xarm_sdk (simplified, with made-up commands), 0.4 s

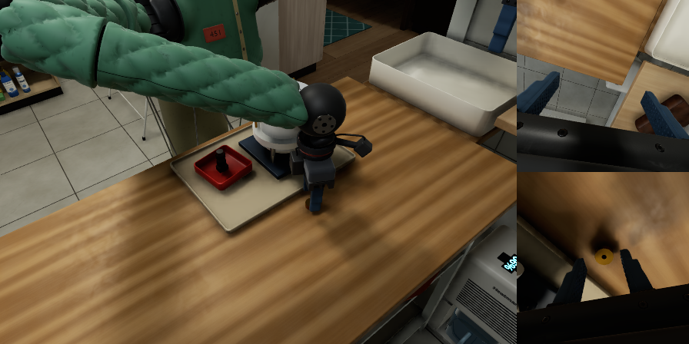R 731 -246 34, -1 0 -100, 82 -57 -1, 46. L 885 56 321, 0 0 -100, 0 100 0, 110. Camera 1071 -658 604, -56 46 -69, 67 75 -5
right.set_servo_cartesian([731.1, -245.6, 34.2, -179.6, 0.5, 55.5])
right.set_gripper_position(358)
left.set_servo_cartesian([885.4, 55.8, 321.4, 179.9, 0.0, -180.0])
left.set_gripper_position(850)

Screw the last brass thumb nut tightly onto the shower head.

right.set_servo_cartesian([731.5, -246.1, 23.3, -179.6, 0.3, 55.6])
left.set_servo_cartesian([885.5, 55.0, 320.8, 179.8, -0.1, -180.0])
